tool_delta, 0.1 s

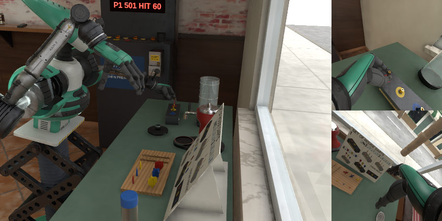R -124 263 857, 0 100 0, 99 0 -16, 96, tips 15 -12 123, 21 106 124, 4 106 125, -13 107 122, -28 104 102. L 61 584 1680, 59 70 -39, -56 1 -83, 0, tips 15 -37 124, 16 -55 126, 7 -44 64, -10 -42 58, -22 -41 52. Base. Camera 669, 1 36 93, 100 -2 0

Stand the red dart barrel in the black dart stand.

R500500500t500500500 L498500502t501493498i502507498m500500500r500500500l501501500 B500500500
